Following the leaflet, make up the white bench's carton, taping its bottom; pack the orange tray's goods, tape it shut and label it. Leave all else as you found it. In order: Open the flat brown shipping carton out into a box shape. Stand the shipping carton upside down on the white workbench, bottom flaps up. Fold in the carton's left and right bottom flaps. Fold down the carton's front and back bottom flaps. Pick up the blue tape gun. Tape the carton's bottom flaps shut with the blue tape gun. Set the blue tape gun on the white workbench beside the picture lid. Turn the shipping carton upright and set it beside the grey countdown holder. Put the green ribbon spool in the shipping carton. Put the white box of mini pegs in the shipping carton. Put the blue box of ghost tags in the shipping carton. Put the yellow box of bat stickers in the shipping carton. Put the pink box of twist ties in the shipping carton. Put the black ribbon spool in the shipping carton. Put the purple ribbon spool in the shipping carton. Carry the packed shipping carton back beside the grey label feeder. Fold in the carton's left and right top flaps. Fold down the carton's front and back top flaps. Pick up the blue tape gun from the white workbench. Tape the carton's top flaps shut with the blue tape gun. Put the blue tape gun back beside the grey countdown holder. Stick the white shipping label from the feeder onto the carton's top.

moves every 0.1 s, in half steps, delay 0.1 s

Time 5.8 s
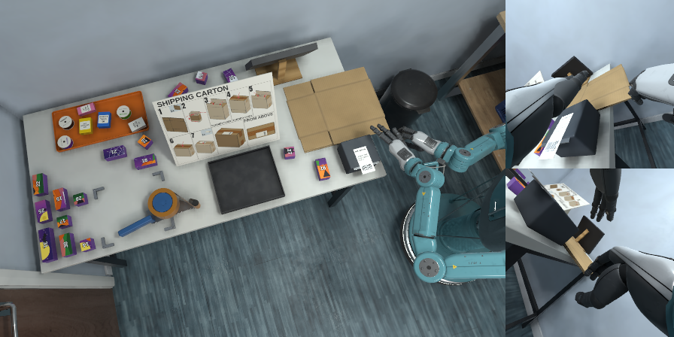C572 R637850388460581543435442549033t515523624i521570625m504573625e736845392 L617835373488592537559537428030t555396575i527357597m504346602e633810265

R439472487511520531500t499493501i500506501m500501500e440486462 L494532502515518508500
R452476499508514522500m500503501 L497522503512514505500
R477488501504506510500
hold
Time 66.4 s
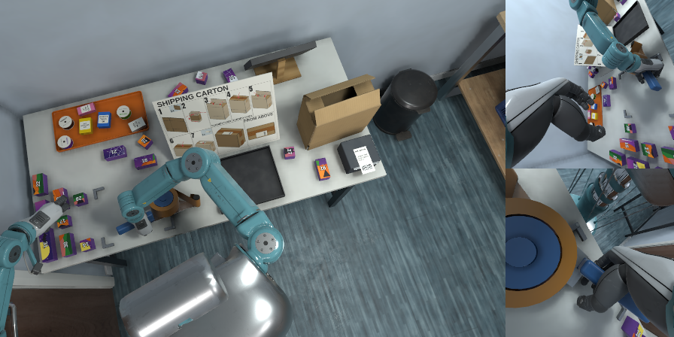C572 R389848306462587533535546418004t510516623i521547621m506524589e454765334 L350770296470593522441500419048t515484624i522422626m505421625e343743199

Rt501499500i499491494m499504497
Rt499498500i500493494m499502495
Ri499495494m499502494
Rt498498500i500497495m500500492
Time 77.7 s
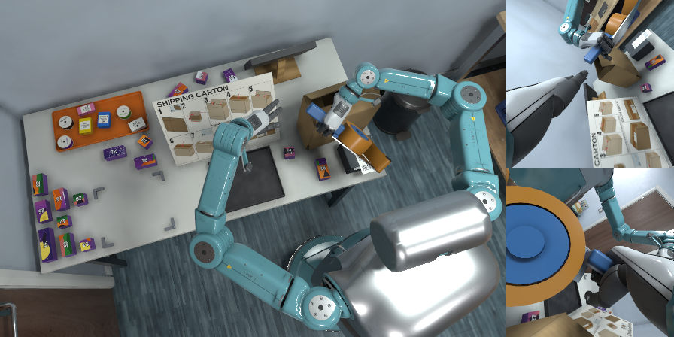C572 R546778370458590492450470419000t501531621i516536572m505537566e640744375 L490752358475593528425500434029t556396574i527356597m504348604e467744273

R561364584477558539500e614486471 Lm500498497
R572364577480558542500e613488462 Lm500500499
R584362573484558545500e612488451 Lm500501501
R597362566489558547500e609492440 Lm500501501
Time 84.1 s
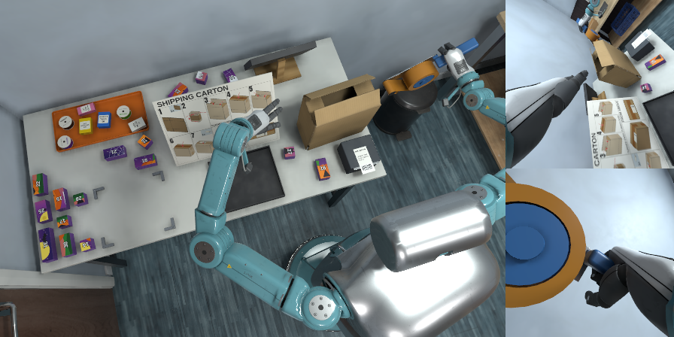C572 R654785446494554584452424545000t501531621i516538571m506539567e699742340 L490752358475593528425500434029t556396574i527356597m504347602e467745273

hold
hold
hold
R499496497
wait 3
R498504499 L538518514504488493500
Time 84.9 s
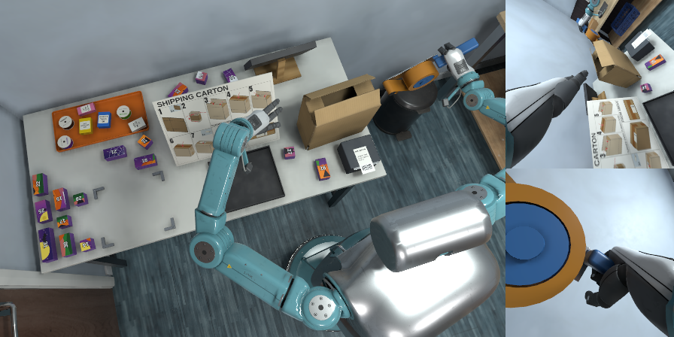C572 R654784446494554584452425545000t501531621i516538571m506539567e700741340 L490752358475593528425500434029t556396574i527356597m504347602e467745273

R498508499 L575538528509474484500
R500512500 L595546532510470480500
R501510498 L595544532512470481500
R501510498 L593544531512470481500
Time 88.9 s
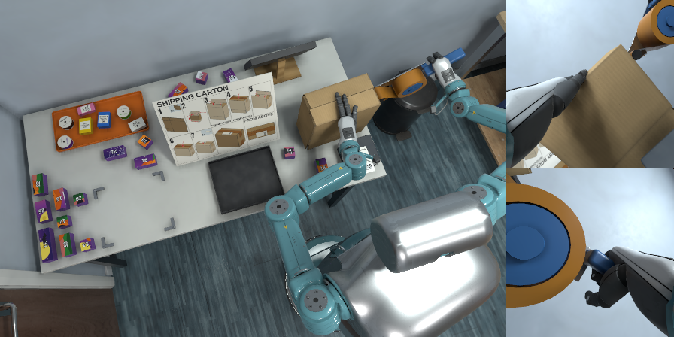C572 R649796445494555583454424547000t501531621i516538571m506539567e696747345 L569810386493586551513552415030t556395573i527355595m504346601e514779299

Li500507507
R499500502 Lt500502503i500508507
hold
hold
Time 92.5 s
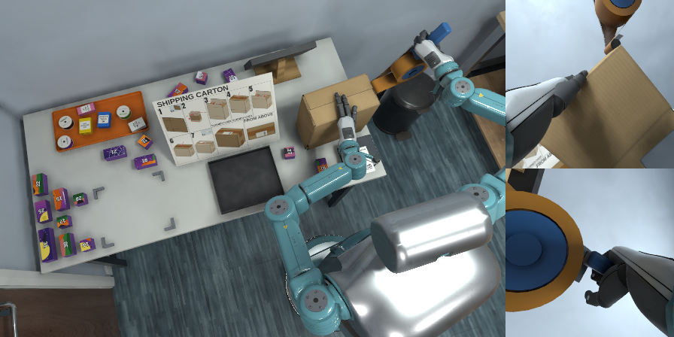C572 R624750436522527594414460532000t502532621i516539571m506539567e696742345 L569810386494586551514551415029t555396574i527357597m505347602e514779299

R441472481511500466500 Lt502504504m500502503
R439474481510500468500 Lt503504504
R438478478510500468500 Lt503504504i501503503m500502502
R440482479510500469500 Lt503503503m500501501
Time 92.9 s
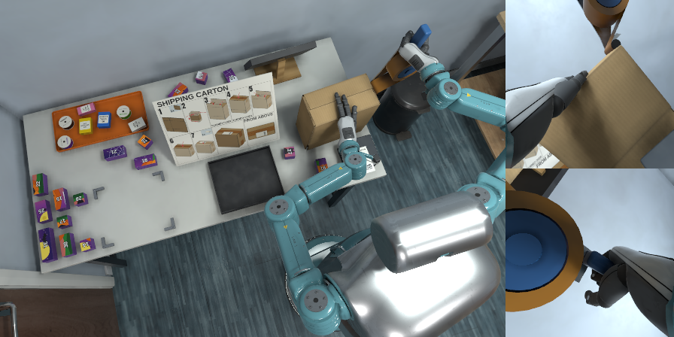C572 R612743432527512596406480529000t502532621i516539571m506539567e689747353 L569810386494586551514551415029t555396574i527357597m504347602e514779299

R450488484506500481500 Lt502503503i501503503
R462494488502500492500 Lm500502502
R468498490501500498500
R466502489500500500500 Lt504504503
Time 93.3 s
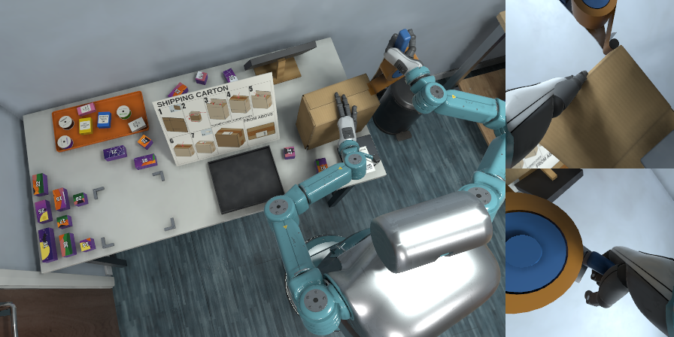C572 R601739428528501596404494528000t502532621i516539571m506539567e680751360 L569810386494586551514551415029t555396574i527356597m505347602e514779299

R466506489 Lt505504503
R467508492 Lt506504503m499502502
R467510492497502501500 Lt507504503i500503504
R469508492m499503495 Lt506504503
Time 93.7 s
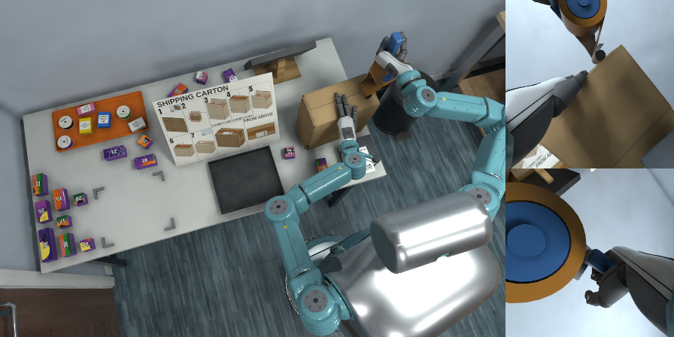C572 R594739425527500596404494527000t501532621i516539571m506539567e674753364 L569810386494586551514551415030t556397574i528357597m505347602e514779299

R478508495m498503494 Lt503504503i499503503
Lt501503504i498504504
R501508504500500500500m499502492 Lt501503504
Rm501502492 Lt505504503i499503503
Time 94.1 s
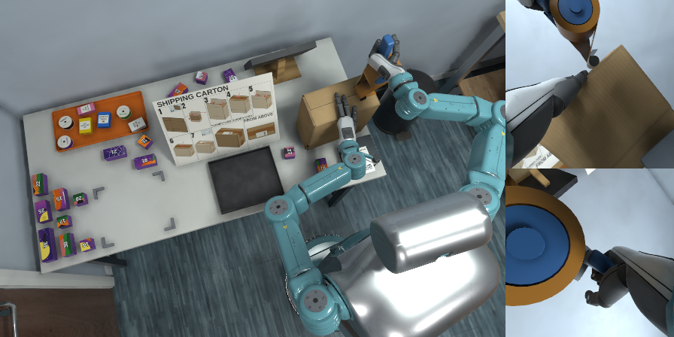C572 R590739423528501596404495528000t501532621i515539571m504539567e669755366 L569810386494586551514551415029t555396574i528357597m505347602e514779299

Rm502502491 L500516500t504504503i499503503
L500506500
L500494500t505504503
L500484500t506504503i499502502m499501502e499482510
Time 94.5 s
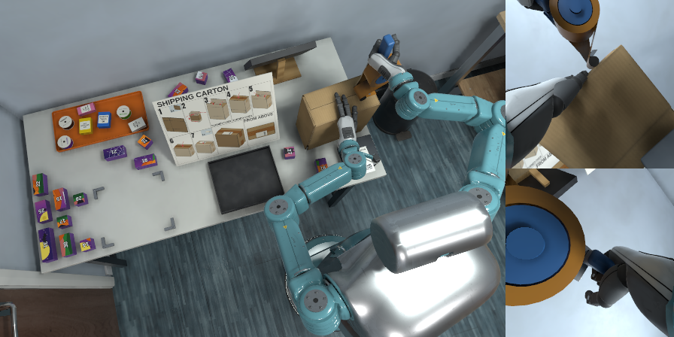C572 R590739423528501596404494528000t501532621i516539571m505539566e669755366 L569809386494586550514550415030t555397575i527357598m504347602e514779299

Rm501503496 L497478495t499501502m499500500
Rm501504495 L484480470495502503500t498498500i500499499m500499499
L470490442494504500500t497497498i500498498m501499498
Rm502503494 L462496429492504499500t498497497i501497497
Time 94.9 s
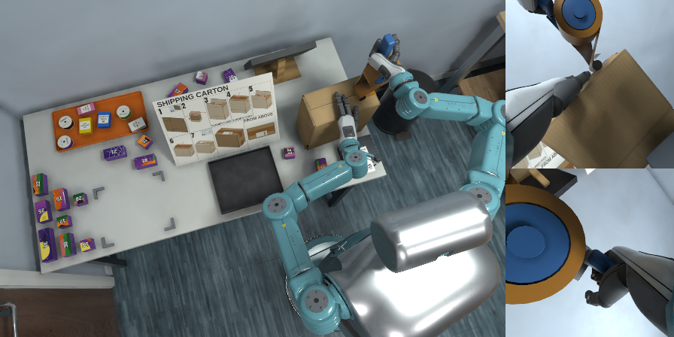C572 R590739423528501596404494528000t501532621i516539571m505539567e669755366 L568806385493587548513549414031t558400577i526359600m503348604e511776300

Rm502502492 L460496427492504499500e438502470
Rm502502491 L462496427490504499500e438496470
L465500432490504499500
L476512457
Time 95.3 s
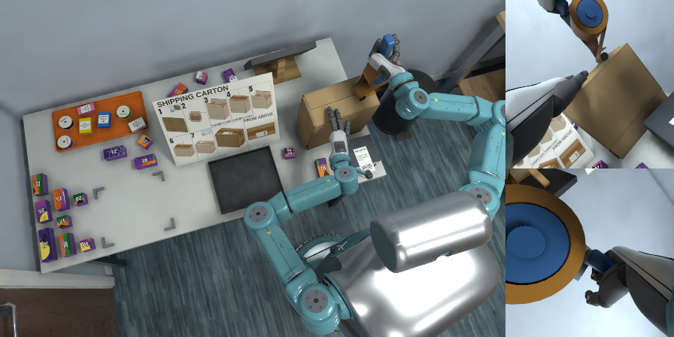C572 R590739423528501596404494528000t501532621i516539571m506539567e669755366 L560805368495590543510543410030t556396575i527356597m504347602e498777293

L490526484
L501530498
L500528500
L500522500m500501502
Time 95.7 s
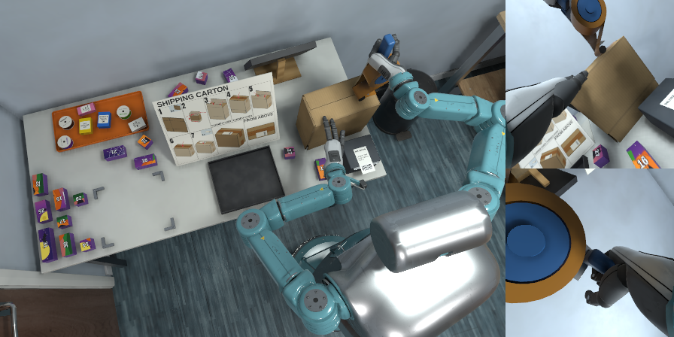C572 R590739423528501596404494528000t501532621i516539571m506539567e669755366 L557808362496591541509541409031t555396575i527356596m504345600e494780289

Li500502503m500501502
hold
Li499505505m501504506
R497508501 Li500505506m501506508
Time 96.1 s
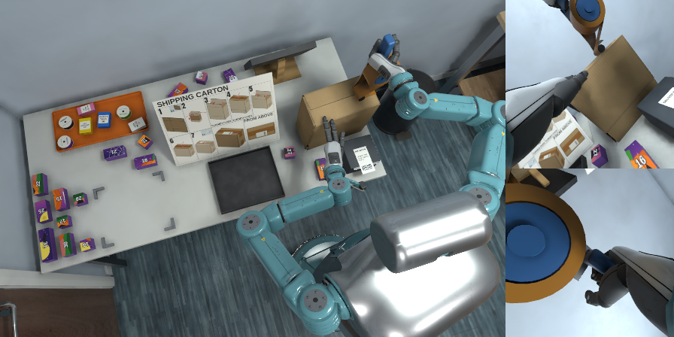C572 R590739423528501596404494528000t501532621i516539571m506539567e669755366 L557810362496590543509543410034t555396575i527353593m504342596e494781288

R475510494501500496500 L499512502m501508509
R450512484502500494500e454508519 L497514501i500505505m501508509
R437512480502500492500 L497518501i500505505
R435512479502500492500 L497520501i500505506m502508509
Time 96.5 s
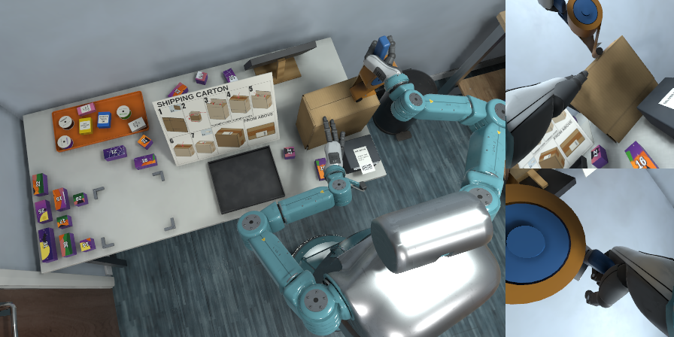C572 R585739421528500596404495528000t501532621i516539571m506539567e664756368 L557810362496590544509544411032t555396575i527355595m504343598e494781288

R435512481502500492500 Li499505505
R435512481502500492500 Li499505506m501509510
R435514481505502491500 Li499506507m501510511
R435514479504502493500
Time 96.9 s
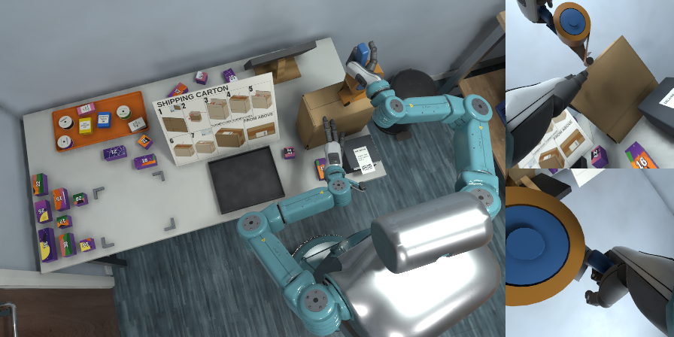C572 R571738416527498596404499527000t501532621i516539571m506539567e649757372 L557810362496590544509545411032t555396575i527355594m504343597e494781287

R433514479502500492500 Li499506507m502510511
R433514481502500492500m500503495 Li499507508m502510512
R435514481504500493500e437498499 Li499508508m502511512
R435514481504500493500m500503494 Li499508509m502512513
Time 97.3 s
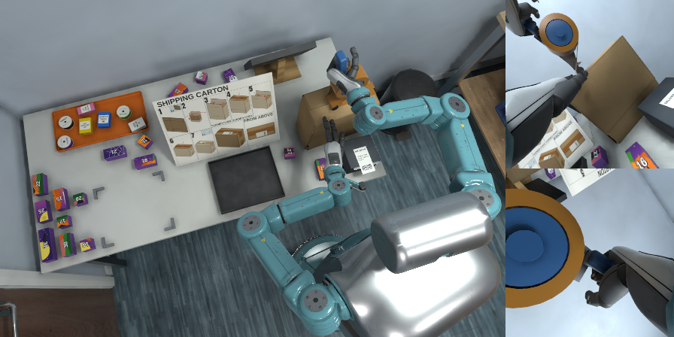C572 R558738411528495596404504528000t501532621i516539571m505539567e634758373 L557810362496589545509545411032t555396575i527355595m504343598e494781287

R435514479504500493500m500503493 Lm502513514
R435514479502500494500m501502492 Lm502514514
R435514481502500494500m502502491 Lm502514514
R431514480504500493500 Li499507508m502514514
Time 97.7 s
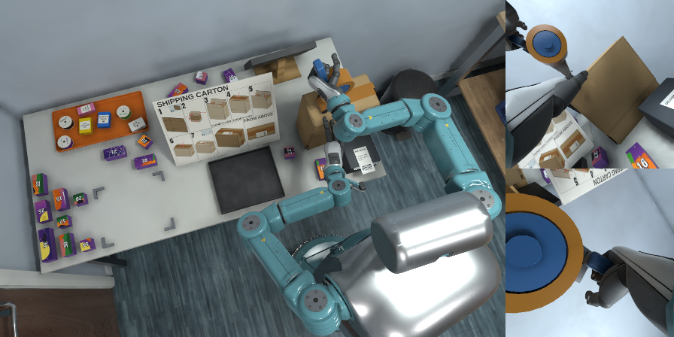C572 R544738406527491596404508528000t501532621i515539571m504539567e620757372 L557810362496589545509545411031t555396575i527356596m504344599e494781287

R419514477508500482500 Lm502514514
R408514471512500470500 L498522499i499507507m502515514
R407522470513500464500e419480466 Li499506506m502515515
R410530472513500464500e426484462
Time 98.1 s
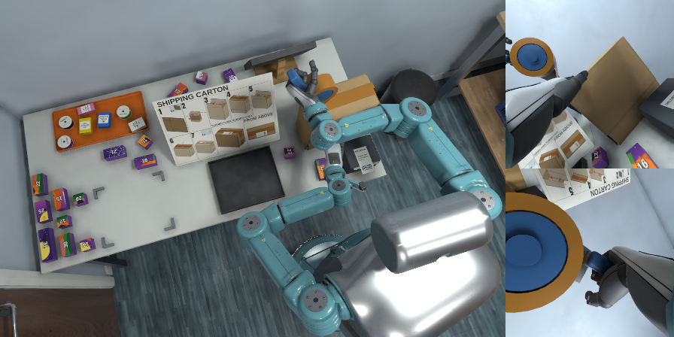C572 R528739400525482595406520529000t501531621i515539571m505539567e604754367 L557810362496589545509546412030t555396575i527356597m504345600e494781287

R420532475513500466500m500503497e434494458 Li498507507m502515515
R428538475513498464500m500504496e440498458 Lm502516515
R435544479513498464500m499504495 Lm502516515
R441548481511498464500
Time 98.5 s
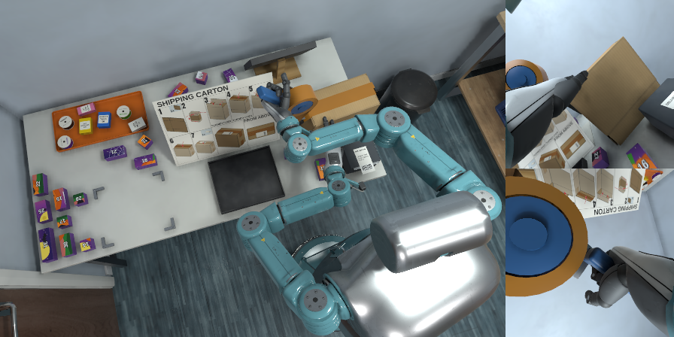C572 R510745393519466592414540532000t501532621i516539571m506539567e589753358 L557810362496589546509546412030t555396575i527357597m504345601e494781287

R447550483512498462500t500501500m499503493 Li498506506m502516515
R454546486511500464500m500502492
R471528493505500477500 Lm502517515
hold
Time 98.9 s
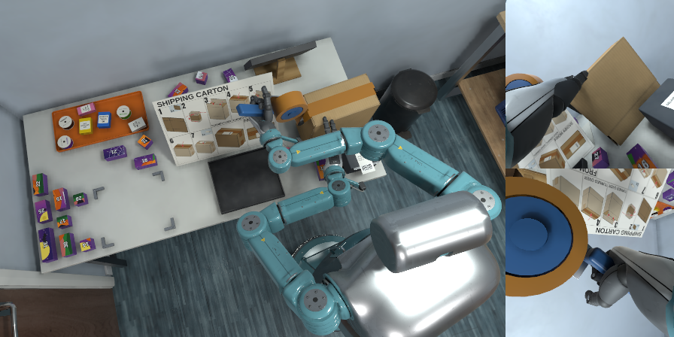C572 R498755389509453588427557537000t501532621i516539571m505539566e579755348 L557809363496589546509546412030t555396575i527357598m504346601e494781287

Li498505505m502517516
R501500503499498497500
hold
R501500503499500496500 Li499505505
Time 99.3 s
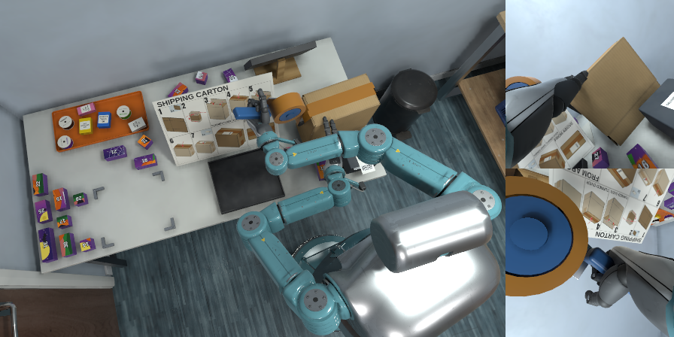C572 R497756388506453588429560537000t501532621i516539571m505539566e578755347 L557809363496589546509546412030t555396575i527357597m504346601e494781287

hold
Lm503518516
R501498503
R514492509
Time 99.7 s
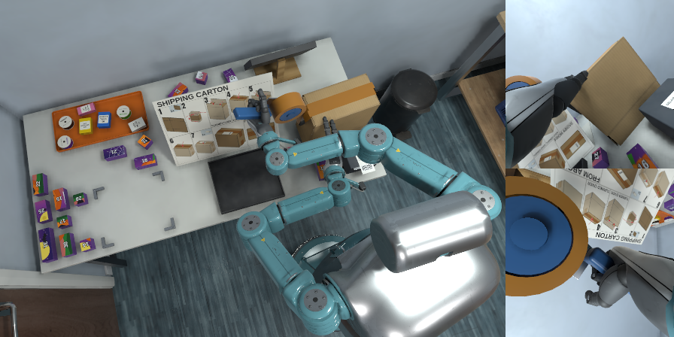C572 R497756388506453588430560537000t501532621i516539571m505539566e578755347 L557809363496589546509546412030t555396575i527357597m504346601e494781287

R529486513 Lm502518516
R531480514
R524478512 Lm502518517
R514482509 Lm502519517
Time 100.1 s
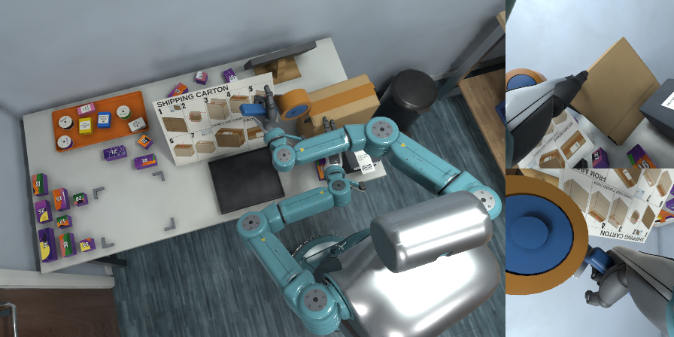C572 R502753390506453588429560537000t501532621i516539571m505539566e583754352 L557809363495589546509546412029t555396575i527358598m504346601e494781287

R510488507501500496500
R508492507 Li498504505m502519517
hold
R501500503
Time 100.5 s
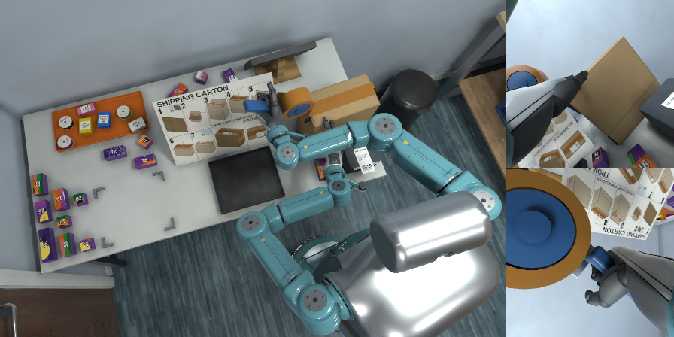C572 R504750391506453588429560537000t501532621i516539571m505538566e585753354 L557809363496589546509546412030t555396575i527357598m504346601e494781287

Rm500504496 Li498504504
R501500503 Lm502520517
R508492507
R514486509m501504495 Li498503504
R518482510m501503494
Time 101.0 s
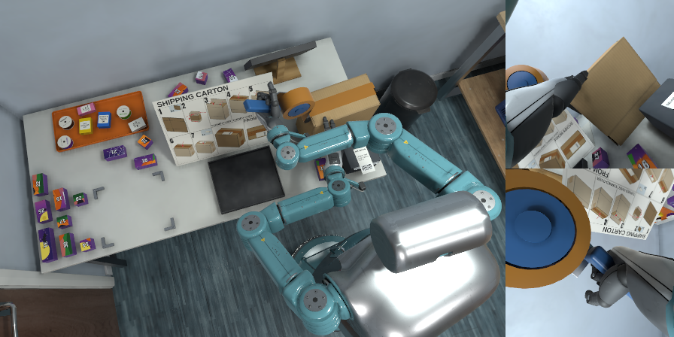C572 R504750391506453588429560537000t501532621i516539571m505539567e585753355 L557809363496589546509546412029t555396575i527357598m505346601e494781287

R518482510m501503493
R512488508 Li498505505
Li498506506
Li498505505
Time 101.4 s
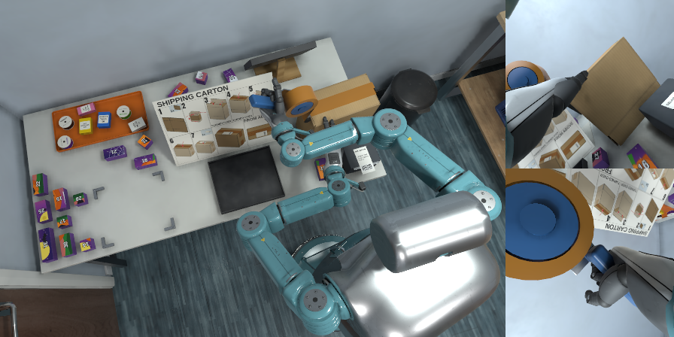C572 R507747392507453588428559537000t501533621i517539572m506538567e588751357 L557809363496589546509546412030t555396575i527357598m504346601e494781287

Li499502502m502520517
R503498505
R506494506
R510490507 Li499502502m502520518
R514488509501500492500
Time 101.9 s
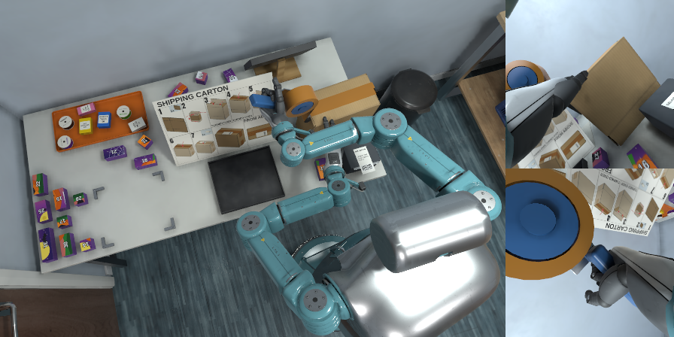C572 R507746392507453588428559537000t501533621i517539572m506538567e588751357 L557809363496589546509546412030t555396575i527357597m504346601e494781287

R514488509
Re510486509
hold
Lm502522519
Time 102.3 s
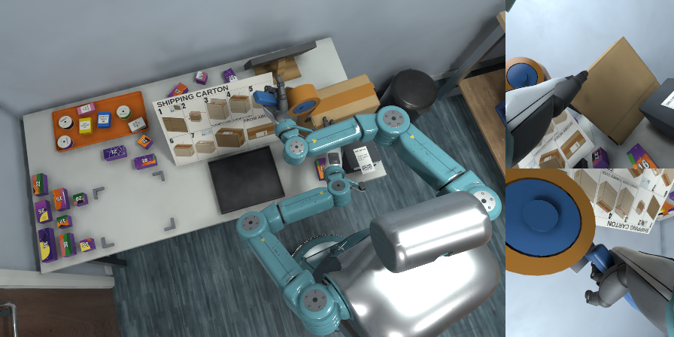C572 R510744393508453588428559537000t502533621i517539572m506538568e589750359 L557810363495589546509546412030t555396575i527357597m505346601e494781287

hold
Lm501522519
R505508506
R503518505 Lm501522519
R502528507
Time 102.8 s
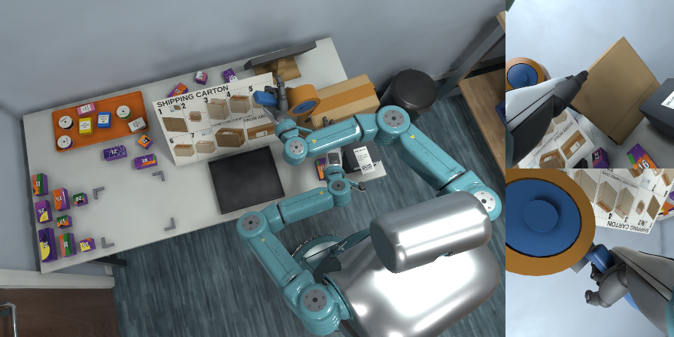C572 R510745393508453588428558538000t502533621i517539572m506538568e589750359 L557809362495589546509546412030t555396575i527357597m505346601e494781288

R502530507 Lm501523519
R505534506
R505534506
R505532506
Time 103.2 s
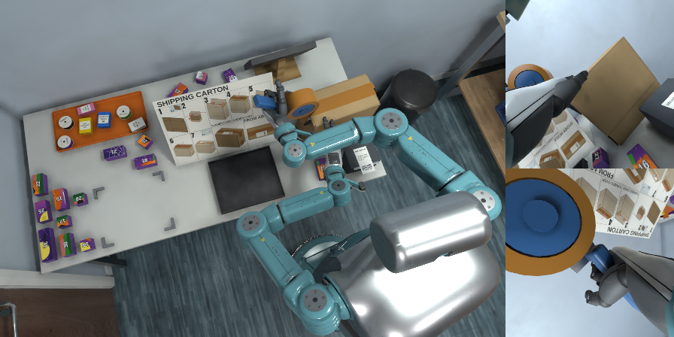C572 R510751393508453588428558537000t502533621i517539572m506538568e589753358 L557809363495589546509546412030t555396575i527357597m504346602e494781288

R497534503 Li499502502m501523519
R465546491500498494500
R433550479499498497500
R426508475496498507500
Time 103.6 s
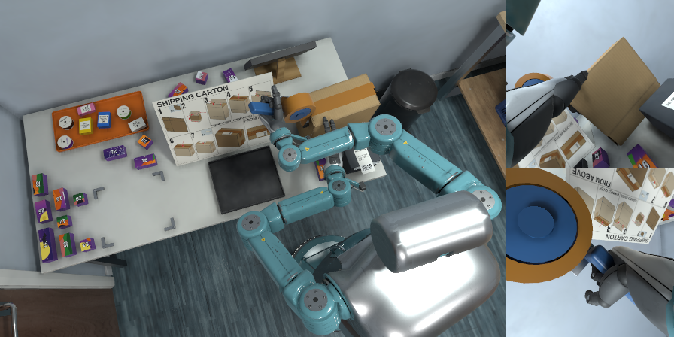C572 R505759392509454588428558538000t501532621i517539571m506538567e587757355 L557809363495589546509546412029t555396575i526357597m504347602e494781288

R436456478493498517500 L499522497
R458414487488498524500 L501510498m502523519
R477400493487498527500e479442487 L499496497e497482510
R492392498487498527500e493426502 L499484497
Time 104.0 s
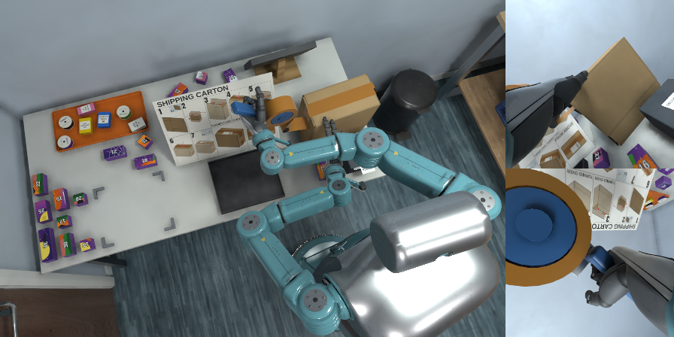C572 R494749387515461591420549534000t501532621i516539571m506538567e575754343 L557808362495589545509545411028t555396575i526358598m505349604e494781288

R504396501490498526500e503420511 L501476498i500499499
R506434502493498517500e505446510 L500470500i501498498m500519513
R503476503e501478504 L500470500m499513509
Re500496500 L500480500m498506505
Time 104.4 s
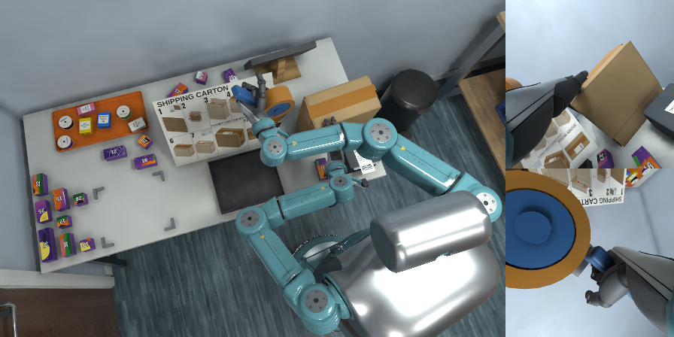C572 R494733387520469593412537531000t501532621i516539571m506538567e575740345 L557803362495590542509543410021t555396575i526358598m507363616e493777290

Lm498499500
Lm499491494
Lm499484487
Lm500484487
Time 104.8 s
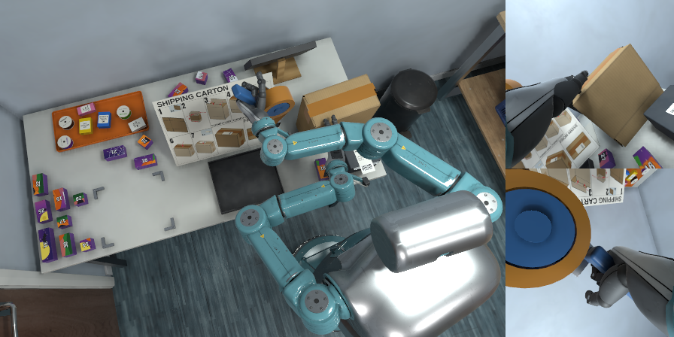C572 R494733388519469593412537531000t501532621i516539571m506538567e575739345 L557800362496591541509541409021t556396574i527357597m505364618e494775291

Lm500489490
Lm500492492
R516496516492498506500 L497492495496498499500
R546490548481494515500e552480561 L493478487487492496500
